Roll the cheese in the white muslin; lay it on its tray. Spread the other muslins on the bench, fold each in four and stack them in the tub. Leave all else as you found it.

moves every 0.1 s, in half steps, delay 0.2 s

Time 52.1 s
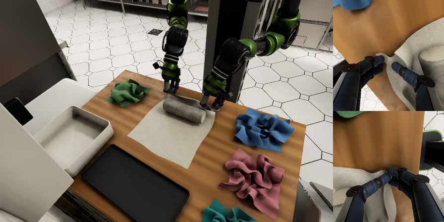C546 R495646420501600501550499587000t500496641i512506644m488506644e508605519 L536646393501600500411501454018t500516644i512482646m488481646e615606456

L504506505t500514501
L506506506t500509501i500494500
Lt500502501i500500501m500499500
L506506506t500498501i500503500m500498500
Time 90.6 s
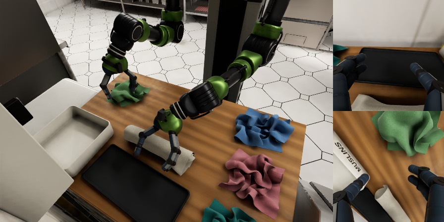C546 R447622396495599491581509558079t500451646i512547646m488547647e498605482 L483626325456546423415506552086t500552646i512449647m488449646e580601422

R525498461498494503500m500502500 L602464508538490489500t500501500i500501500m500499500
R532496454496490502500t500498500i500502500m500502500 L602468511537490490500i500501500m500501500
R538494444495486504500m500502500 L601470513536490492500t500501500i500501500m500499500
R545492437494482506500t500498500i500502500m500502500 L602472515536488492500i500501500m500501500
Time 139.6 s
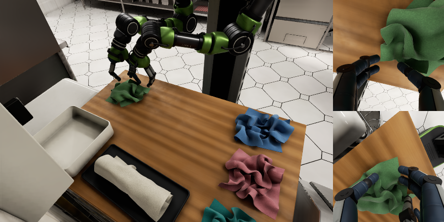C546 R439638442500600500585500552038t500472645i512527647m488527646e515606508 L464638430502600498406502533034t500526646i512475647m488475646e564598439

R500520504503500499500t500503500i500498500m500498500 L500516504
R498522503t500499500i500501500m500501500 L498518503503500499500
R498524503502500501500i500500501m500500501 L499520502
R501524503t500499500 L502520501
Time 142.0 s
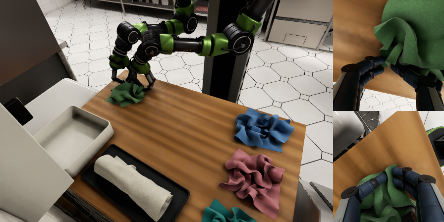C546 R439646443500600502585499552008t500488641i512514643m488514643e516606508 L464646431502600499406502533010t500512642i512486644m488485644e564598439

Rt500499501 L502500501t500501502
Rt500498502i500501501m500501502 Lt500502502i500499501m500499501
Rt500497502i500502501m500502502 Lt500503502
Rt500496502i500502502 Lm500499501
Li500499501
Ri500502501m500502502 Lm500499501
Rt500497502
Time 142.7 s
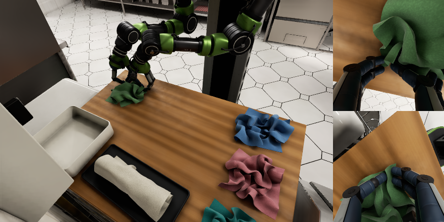C546 R438646443500600502585499552009t500487643i512513645m488513645e516606508 L464646431502600499406502533009t500512644i512486645m488485646e564598439

Rm500503501
hold
Ri500501501m500502501 Lt500503502
Rt500497501i500502501m500502501 L501500498
Ri500501501 L499498497t500503501
L499496494i500499500m500499500
L497496493t500503501
Rt500501500i500498500m500499500 L497496493i500499501
Rt500506498i500495498m500496499 L499496494
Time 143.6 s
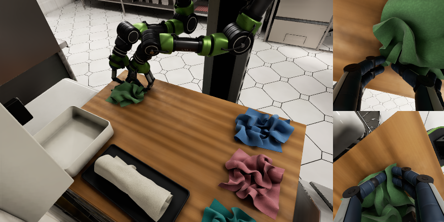C546 R438646443500600502585499552010t500486644i512514646m488514645e516606508 L463646430502600499406502533012t500514645i512486646m488485646e563598439

Rt500509496i500492497m500493498
Rt500508497
R502502501t500503499i500497499
Rt500502500i500498500 Lt500499500i500502500m500502501
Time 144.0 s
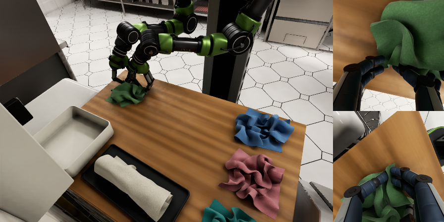C546 R438646443500600502585499552002t500491642i512510644m488510644e516606508 L463645429502600499406503533015t500516645i512484647m488484646e563598439

L503500499t500497499i500504499m500501500
Rt500504499i500496500m500497500 Lt500497500m500502500
Rt500507497i500494498m500494498 L501500498t500497499i500503499m500503499
Lt500492497i500506498m500507498
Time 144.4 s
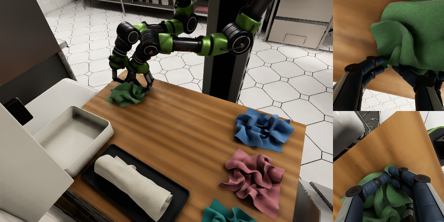C546 R438646443500600502585499552000t500493642i512508644m488508644e516606508 L463645429502600499406503533011t500515645i512487647m488485647e563598439

Rm500495499 L500500500t500488494i500510496m500510496
Rt500505498i500495499m500496499 Lt500490496i500508497m500508497
Rt500509496i500492497m500493498 Lt500491496i500509497m500508497
Rt500510496m500492498 Lt500490496m500508497
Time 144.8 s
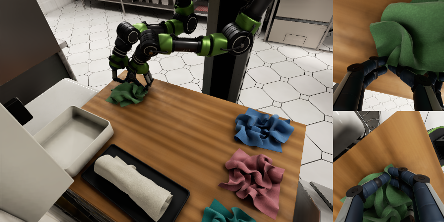C546 R438646443500600502585499552000t500494642i512507644m488507644e516606508 L463645429502600499406503533000t500507642i512492645m488491644e563598439

Rt500517491i500487494m500487494 L501500498t500484491i500515493m500513494
Rt500518490i500485493m500485493 Lt500481489i500517492m500515493
Rt500518489i500485493 Lt500481489m500516493
hold
Ri500485493
Li500517492
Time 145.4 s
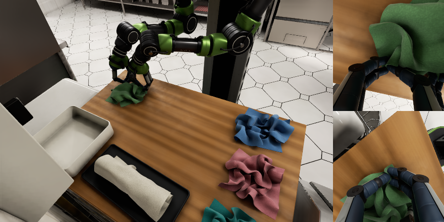C546 R438646443500600502585499552000t500495642i512506644m488506644e516606508 L462646429502600499406503533000t500506642i512494645m488495644e562598438

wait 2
R503488499 L506486499499498502500t500481490m500514493
R503472499497502501500 L510472495
R502446497494502501500 L519450489495496504500
R503426495493504503500 L525432483494496506500t500481489m500515493
R504410491491502503500 L532416476491494506500i500518491
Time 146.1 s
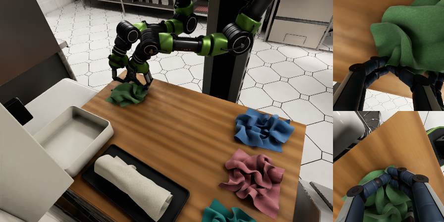C546 R438644443500600502585499552000t500495642i512506644m488506644e516606508 L463643428502600499405502532000t500505642i512494645m488494644e563598438

R505404484490502505500 L536408471490494508500
R508402477490500505500 L538406463488492507500m500512494
R509404470491498506500 L538406456487492509500
R513408461491496506500 L539408447487492509500
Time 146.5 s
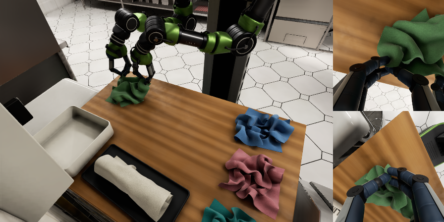C546 R438631441498600497586503551000t500495642i512506644m488506644e514606507 L467631424498600494404500530000t500502641i512495645m488498643e566599439

R516412456491494506500 L539412442487492509500
R521416449491494506500 L539416439487492509500
R523418446490494505500 L539420435487490509500
R524422440490494505500 L539422432489492510500
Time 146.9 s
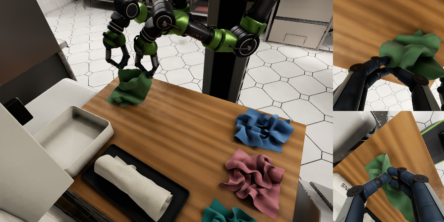C546 R440617435495600492585509552000t500495642i512506644m488506644e510607503 L473617416493599488403497526000t500502641i512495645m488498643e569600437

R526424438491492506500 L541424429489492510500
R527426436491492506500 L542426427489492510500
R530430434492490505500 L545430427487492509500
R532430432492490505500 L546432425490492508500
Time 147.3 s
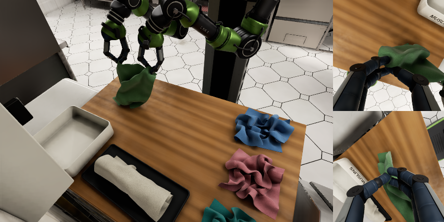C546 R443605425492599486582514555000t500495642i512506644m488506644e504607497 L479605405489598481403493522000t500502641i512495645m488498643e570600435

R534432429494490506500 L546434425491492506500
R538434427494490506500 L545436422491492506500
R539438425496488507500 L546438420492492505500
R541442422494488506500 L547442419491494506500
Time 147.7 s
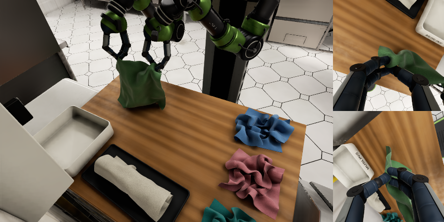C546 R448594414490598482579519558000t500495642i512506644m488506644e499606487 L485594393486596476402490518000t500502641i512495645m488498643e570600431

R542446420496486507500 L548446417491494506500
R544450417494486506500 L551452414494494506500
R545454415496486507500 L550454411494492506500
R545462412497488505500 L549460408494492506500
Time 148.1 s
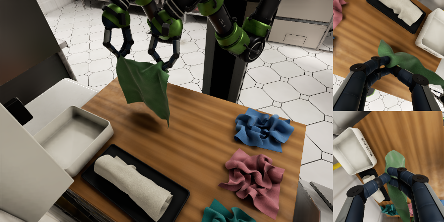C546 R454585402488597479574523563000t500495642i512506644m488506644e496603475 L493585380483594471402487515000t500502641i512495645m488498643e569598426

R544466409497488505500 L549468408494492506500
R544472409497488505500 L549472405494492506500
R544476409497486505500 L549476405494492506500
R543480411497486505500 L548482410494492506500
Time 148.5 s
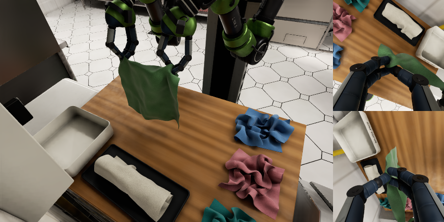C546 R461579388486596477569526567000t500495642i512506644m488506644e496599464 L500579366482593468402485511000t500502641i512495645m488498643e570597419

R540484416497488505500 L545484415496492507500
R533488431497490505500 L536488428497492505500
R526492448 L528492445497494505500
R515496469 L518496469
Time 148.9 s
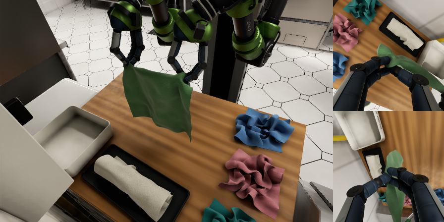C546 R467577374485596475564529572000t500495642i512506644m488506644e497595455 L507576351480591465402482508000t500502641i512495645m488498643e572595412

hold
R504498498 L504498498
R502498501498498499500
hold
